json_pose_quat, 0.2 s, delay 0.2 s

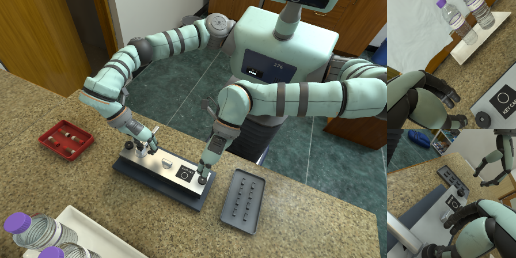R 621 -193 119, 0 -1 -100, -11 99 -1, 28, tips 13 20 105, 20 60 105, 5 60 105. L 596 1 154, 1 0 -100, -100 -10 -1, 20, tips 12 -23 105, 20 -56 106, 5 -56 106. Base. Camera 852 72 646, -56 -27 -79, -52 85 8
{"right": {"position": [0.621, -0.193, 0.119], "rotation": [0.001, -0.054, 0.999, -0.006], "gripper": 0.028, "thumb": [0.013, 0.020, 0.105], "index": [0.020, 0.060, 0.105], "middle": [0.005, 0.060, 0.105]}, "left": {"position": [0.596, 0.001, 0.154], "rotation": [0.003, -0.741, 0.672, -0.001], "gripper": 0.020, "thumb": [0.012, -0.023, 0.105], "index": [0.020, -0.056, 0.106], "middle": [0.005, -0.056, 0.106]}, "base": [0.000, 0.000, 0.000]}

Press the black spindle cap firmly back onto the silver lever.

{"right": {"position": [0.620, -0.213, 0.119], "rotation": [0.000, -0.053, 0.999, 0.000], "thumb": [0.014, 0.020, 0.104]}, "left": {"position": [0.596, 0.001, 0.155], "rotation": [0.004, -0.741, 0.672, -0.001]}}
